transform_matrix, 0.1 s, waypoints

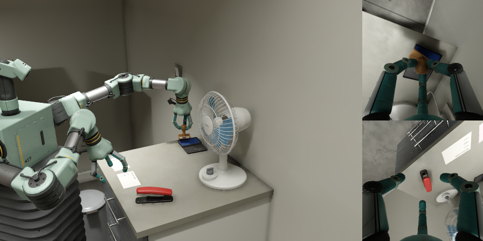R 426 31 1062, 23 29 -93, 33 87 36, 82, tips 0 -49 146, 42 25 147, -43 24 147. L 504 628 1007, -2 20 -98, -8 98 20, 24, tips 0 18 146, 18 -10 146, -18 -10 146. Camera 1065 -998 1750, -31 87 -38, 94 33 -1
right matrix: -0.917 0.328 0.227 0.426 0.386 0.874 0.294 0.031 -0.102 0.358 -0.928 1.062; gripper: 0.082; thumb: 0.000 -0.049 0.146; index: 0.042 0.025 0.147; middle: -0.043 0.024 0.147
left matrix: -0.997 -0.076 -0.024 0.504 -0.079 0.976 0.201 0.628 0.008 0.203 -0.979 1.007; gripper: 0.024; thumb: 0.000 0.018 0.146; index: 0.018 -0.010 0.146; middle: -0.018 -0.010 0.146

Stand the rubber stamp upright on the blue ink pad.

right matrix: -0.922 0.317 0.221 0.426 0.373 0.881 0.290 0.030 -0.102 0.350 -0.931 1.062; gripper: 0.081; index: 0.043 0.025 0.147
left matrix: -0.981 -0.192 -0.042 0.530 -0.196 0.960 0.201 0.646 0.001 0.205 -0.979 0.995; gripper: 0.010; thumb: 0.000 0.000 0.137; index: -0.008 0.005 0.129; middle: 0.007 0.003 0.130
